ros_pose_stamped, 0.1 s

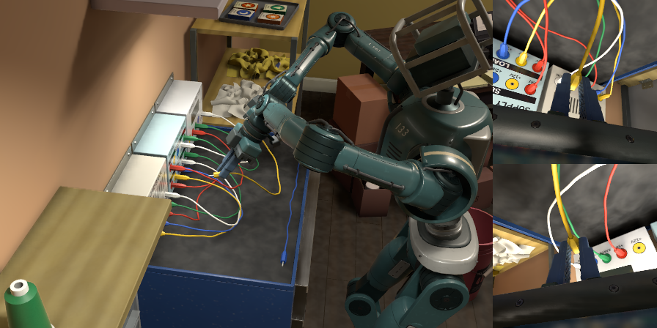R 538 -196 108, 51 -28 -81, 47 88 -1, 13. L 555 99 150, 53 23 -82, -39 92 1, 13. Base. Camera 319 1377 1082, 11 -81 -57, -99 -15 3
right_pose: {position: {x: 0.5380, y: -0.1957, z: 0.1079}, orientation: {x: 0.228, y: 0.924, z: -0.079, w: 0.298}}
right_gripper: {position: 0.0127}
left_pose: {position: {x: 0.5546, y: 0.0986, z: 0.1499}, orientation: {x: -0.187, y: 0.935, z: 0.063, w: 0.295}}
left_gripper: {position: 0.0127}
base: {forward: 0.0000, left: 0.0000, turn_left: 0.000}

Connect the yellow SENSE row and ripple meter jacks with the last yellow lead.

right_pose: {position: {x: 0.5756, y: -0.1767, z: 0.1099}, orientation: {x: 0.151, y: 0.939, z: -0.054, w: 0.304}}
right_gripper: {position: 0.0000}
left_pose: {position: {x: 0.5862, y: 0.0736, z: 0.1519}, orientation: {x: -0.123, y: 0.945, z: 0.039, w: 0.301}}
left_gripper: {position: 0.0000}
base: {forward: -0.0001, left: 0.0000, turn_left: 0.000}
